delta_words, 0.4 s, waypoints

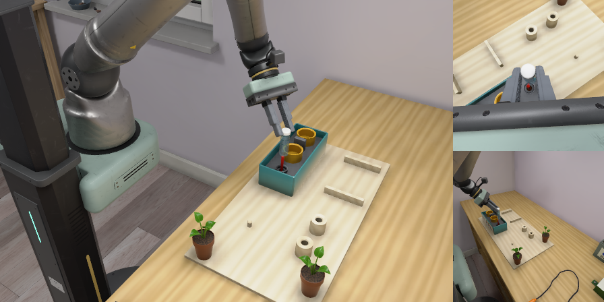R 131 547 819, 32 73 -60, -88 0 -48, 20. Camera 722, 0 60 80, 100 0 0

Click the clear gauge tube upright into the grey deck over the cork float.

R right 1 down 4 away 10 tipaway 0 close 5
